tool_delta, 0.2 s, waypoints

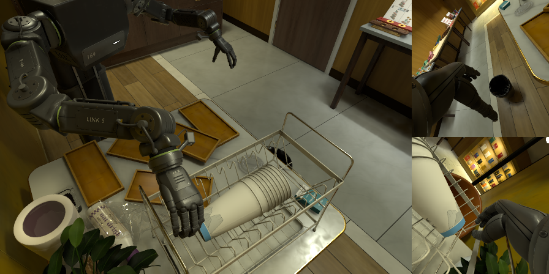R -36 476 232, -3 94 -34, 60 -26 -76, 14, tips 13 26 104, 18 53 105, 3 52 105, -11 53 102, -23 55 92. L 78 627 1100, 0 100 0, -85 0 53, 81, tips 13 10 103, 18 -89 104, 3 -89 105, -11 -90 102, -24 -88 86. Base. Camera 1509, 0 71 70, 100 0 0

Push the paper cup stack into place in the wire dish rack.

R507492532499500500500t500500500i500500500m500499500r500500500l500500500 B500500500
